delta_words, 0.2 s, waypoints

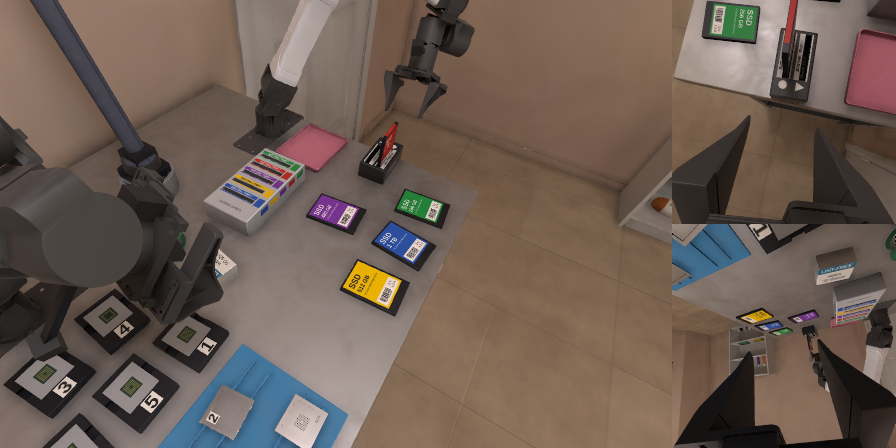R -138 366 234, 53 67 52, -72 3 69, 75. L 182 435 735, -16 86 -49, -87 11 48, 75. Camera 530, 5 75 66, 100 -7 0

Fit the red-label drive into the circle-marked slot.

R right 0 tipaway 0 L right 2 up 6 away 6 tipright 2
